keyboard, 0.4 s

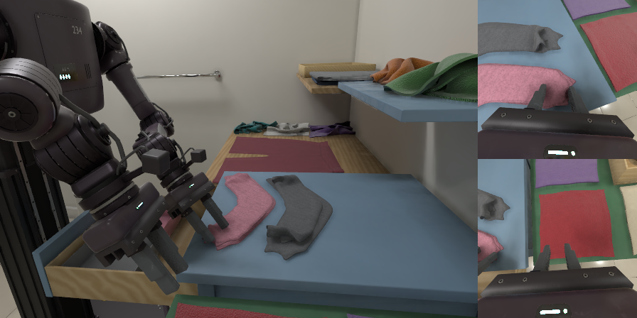R -100 276 322, 50 87 -6, -14 0 -99, 28. L -63 347 536, 58 76 -29, -50 5 -86, 44. Base. Camera 510, -1 33 94, 100 4 0

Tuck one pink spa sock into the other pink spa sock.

L> d4 w8 x6
